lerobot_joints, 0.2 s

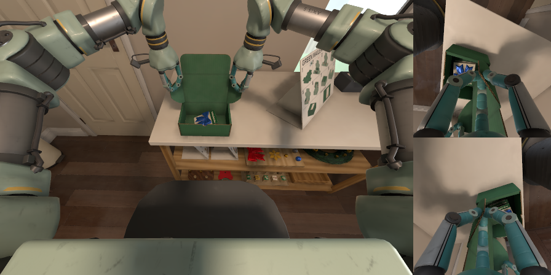R joints 107 25 -93 77 -114 110 68, 589 -129 182, 10 7 -99, -63 78 -1, 0, tips 0 -9 147, 6 4 146, -4 5 146. L joints 104 25 -88 77 -120 115 63, 590 132 183, 9 -7 -99, 66 75 1, 0, tips 0 10 146, 5 -3 145, -5 -3 146. Torso joints 278. Base. Head 0 52. Camera 102 0 486, 62 0 -79, 0 -100 0
{"right_j1.pos": 106.7, "right_j2.pos": 25.3, "right_j3.pos": -93.4, "right_j4.pos": 77.4, "right_j5.pos": -113.8, "right_j6.pos": 109.9, "right_j7.pos": 68.0, "right_grip.pos": 0, "right_thumb_x.pos": 0.0, "right_thumb_y.pos": -8.5, "right_thumb_z.pos": 146.5, "right_index_x.pos": 6.1, "right_index_y.pos": 4.0, "right_index_z.pos": 145.7, "right_middle_x.pos": -4.3, "right_middle_y.pos": 4.9, "right_middle_z.pos": 146.1, "left_j1.pos": 103.8, "left_j2.pos": 25.4, "left_j3.pos": -88.1, "left_j4.pos": 76.7, "left_j5.pos": -119.7, "left_j6.pos": 115.2, "left_j7.pos": 62.8, "left_grip.pos": 0, "left_thumb_x.pos": 0.0, "left_thumb_y.pos": 9.9, "left_thumb_z.pos": 146.3, "left_index_x.pos": 5.0, "left_index_y.pos": -3.3, "left_index_z.pos": 145.1, "left_middle_x.pos": -5.4, "left_middle_y.pos": -3.2, "left_middle_z.pos": 145.7, "t1.pos": 278.0, "forward.pos": 0.0, "left.pos": 0.0, "turn_left.pos": 0.0, "pan.pos": -0.1, "tilt.pos": 51.6}

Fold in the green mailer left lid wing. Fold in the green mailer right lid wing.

{"right_j1.pos": 106.0, "right_j2.pos": 24.9, "right_j3.pos": -91.8, "right_j4.pos": 80.7, "right_j5.pos": -116.2, "right_j6.pos": 110.4, "right_j7.pos": 83.5, "right_grip.pos": 15, "right_thumb_x.pos": 0.0, "right_thumb_y.pos": 13.5, "right_thumb_z.pos": 132.5, "right_index_x.pos": -17.6, "right_index_y.pos": -10.1, "right_index_z.pos": 126.1, "right_middle_x.pos": 18.9, "right_middle_y.pos": -10.9, "right_middle_z.pos": 126.1, "left_j1.pos": 102.7, "left_j2.pos": 25.0, "left_j3.pos": -85.9, "left_j4.pos": 80.1, "left_j5.pos": -123.0, "left_j6.pos": 116.5, "left_j7.pos": 78.3, "left_grip.pos": 14, "left_thumb_x.pos": 0.0, "left_thumb_y.pos": -10.9, "left_thumb_z.pos": 133.9, "left_index_x.pos": -18.7, "left_index_y.pos": 11.1, "left_index_z.pos": 125.8, "left_middle_x.pos": 18.1, "left_middle_y.pos": 10.7, "left_middle_z.pos": 125.8, "t1.pos": 278.2, "forward.pos": 0.1, "left.pos": 0.0, "turn_left.pos": 0.0, "pan.pos": 0.0, "tilt.pos": 51.6}
